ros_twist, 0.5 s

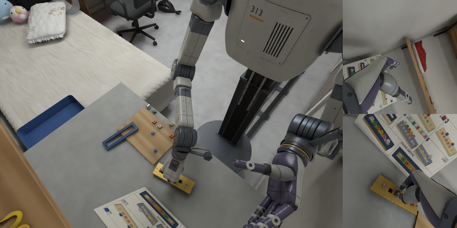R 515 -2 816, 1 1 -100, 97 24 1, 0, tips 12 40 124, 17 48 125, 7 45 64, -10 43 57, -22 41 52. L 523 192 1258, 79 -59 14, -61 -75 26, 96, tips 15 12 123, 21 -106 124, 4 -106 125, -13 -107 122, -28 -104 102. Base. Camera 652 135 1642, -37 -38 -85, -68 73 -3

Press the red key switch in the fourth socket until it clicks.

right_twist: {linear: {x: -0.001, y: 0.001, z: 0.061}, angular: {x: 0.00, y: 0.00, z: 0.00}}
right_gripper: {position: 0.000}
right_thumb: {thumb_x: 0.000, thumb_y: -0.005, thumb_z: 0.003}
right_index: {index_x: -0.001, index_y: 0.008, index_z: 0.001}
right_middle: {middle_x: 0.000, middle_y: -0.001, middle_z: 0.003}
right_ring: {ring_x: 0.000, ring_y: -0.001, ring_z: 0.003}
right_little: {little_x: -0.001, little_y: -0.001, little_z: 0.002}
left_twist: {linear: {x: 0.000, y: 0.000, z: 0.000}, angular: {x: 0.00, y: 0.00, z: 0.00}}
left_gripper: {position: 0.096}
left_thumb: {thumb_x: 0.000, thumb_y: 0.000, thumb_z: 0.000}
left_index: {index_x: 0.000, index_y: 0.000, index_z: 0.000}
left_middle: {middle_x: 0.000, middle_y: 0.000, middle_z: 0.000}
left_ring: {ring_x: 0.000, ring_y: 0.000, ring_z: 0.000}
left_little: {little_x: 0.000, little_y: 0.000, little_z: 0.000}
cmd_vel: {linear: {x: 0.000, y: 0.000}, angular: {z: 0.000}}
